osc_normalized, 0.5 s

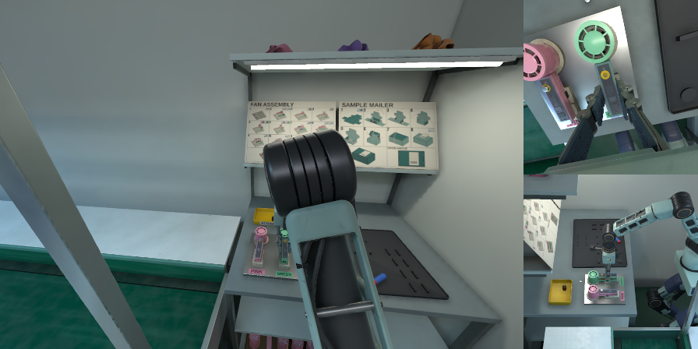R 510 28 69, 0 0 -100, -13 -99 0, 23. Camera 13 133 605, 91 -3 -42, -3 -100 0

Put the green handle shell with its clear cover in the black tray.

[-0.144, -0.522, 0.209, 0.000, 0.000, 0.000, 0.83]
